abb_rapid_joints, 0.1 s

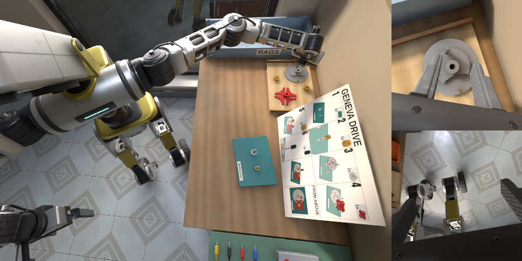R joints 104 59 -88 125 -76 97 -113, 344 -211 235, 0 0 -100, 0 -100 0, 110. L joints 108 104 -118 51 -117 69 76, 106 846 106, -25 45 -85, 87 49 0, 38. Torso joints 408. Base. Camera 497 197 824, -39 8 -92, 42 90 -10
T_ROB_R: MoveAbsJ [104.2,58.9,-88.4,125.2,-76.0,96.9,-112.8], vmax, fine, tool0;
T_ROB_R: g_MoveTo 110.0;
T_ROB_L: MoveAbsJ [107.8,103.8,-117.7,50.7,-117.4,69.1,75.6], vmax, fine, tool0;
T_ROB_L: g_MoveTo 38.2;
Set_torso [407.9];
Set_base [0.0,0.0,0.0];

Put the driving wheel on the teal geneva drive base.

T_ROB_L: MoveAbsJ [107.8,103.0,-119.0,49.3,-116.8,68.0,75.9], vmax, fine, tool0;
